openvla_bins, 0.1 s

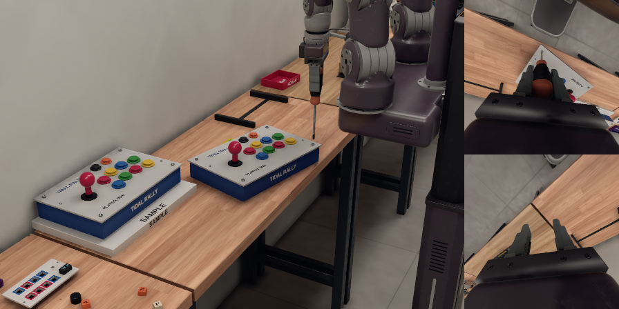R 432 -359 2156, -1 89 45, -86 23 -46, 46. L 232 -195 1846, 3 89 45, -30 44 -85, 33. Base. Camera 893, -1 -90 -44

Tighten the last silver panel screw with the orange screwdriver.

128 128 128 128 128 128 125 128 130 129 128 116 121 0 128 128 128
